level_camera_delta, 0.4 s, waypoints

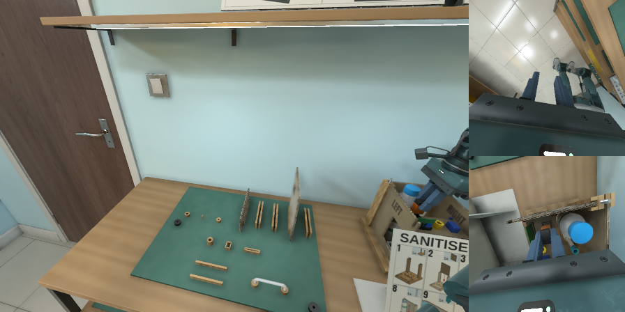R 530 402 427, -20 98 3, 18 0 98, 16. L -433 244 22, 0 100 0, 91 0 41, 31. Base. Head -24 30. Camera 621, 0 50 87, 100 0 0

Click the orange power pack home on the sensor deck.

R500504500500500500484 L500500500500500499500 B500500500 E501501
